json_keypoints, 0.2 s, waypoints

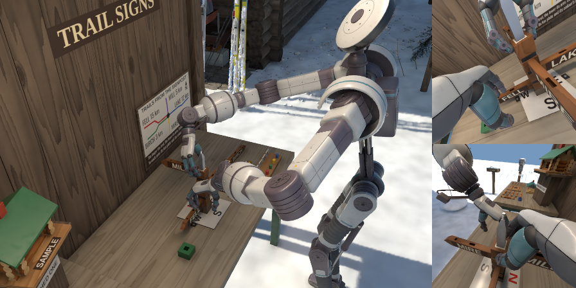R 609 303 244, -45 2 -89, 0 100 2, 38, tips 22 28 153, 29 86 155, 6 87 155. L 528 420 155, 1 0 -100, -100 -9 -1, 63, tips 22 -16 153, 30 -99 155, 6 -99 155. Base. Camera -112 1559 1347, 38 -74 -56, -90 -43 -3
{"right": {"points": [663.0, 301.2, 351.5, 609.2, 274.5, 243.7, 609.1, 332.3, 244.9], "thumb": [22.1, 28.2, 153.2], "index": [29.4, 86.2, 154.5], "middle": [6.3, 86.6, 154.6]}, "left": {"points": [527.5, 419.6, 274.5, 487.3, 416.5, 154.2, 569.6, 423.6, 154.8], "thumb": [21.7, -16.4, 153.3], "index": [30.2, -99.4, 154.9], "middle": [5.9, -99.3, 154.6]}, "base": [0.0, 0.0, 0.000]}

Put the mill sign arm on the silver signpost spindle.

{"right": {"points": [663.4, 300.5, 349.5, 609.8, 281.1, 241.7, 609.8, 324.3, 242.6], "thumb": [24.2, 51.2, 147.2], "index": [29.5, 71.2, 150.5], "middle": [6.3, 77.6, 151.6]}, "left": {"points": [528.3, 419.6, 273.8, 487.8, 416.7, 153.6, 570.0, 423.6, 154.0], "thumb": [21.9, -16.1, 153.3], "index": [30.1, -99.5, 154.9]}, "base": [0.0, 0.2, 0.000]}
